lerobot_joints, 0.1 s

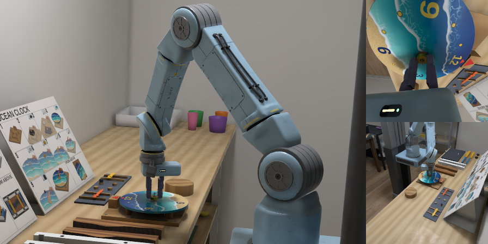R joints 27 37 -14 117 9 33 5, 420 -270 59, 0 1 -100, 92 39 0, 19. Torso joints 506. Base. Camera 118 1311 534, 14 -98 -17, -99 -15 5
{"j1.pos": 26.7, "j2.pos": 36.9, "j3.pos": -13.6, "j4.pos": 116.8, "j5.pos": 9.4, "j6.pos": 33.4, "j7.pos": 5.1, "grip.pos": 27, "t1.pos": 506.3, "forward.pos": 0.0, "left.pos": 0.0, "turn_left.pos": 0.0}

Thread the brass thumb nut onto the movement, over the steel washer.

{"j1.pos": 21.5, "j2.pos": 38.3, "j3.pos": -20.9, "j4.pos": 116.1, "j5.pos": 16.5, "j6.pos": 35.8, "j7.pos": 21.9, "grip.pos": 0, "t1.pos": 506.3, "forward.pos": 0.0, "left.pos": -0.2, "turn_left.pos": 0.0}
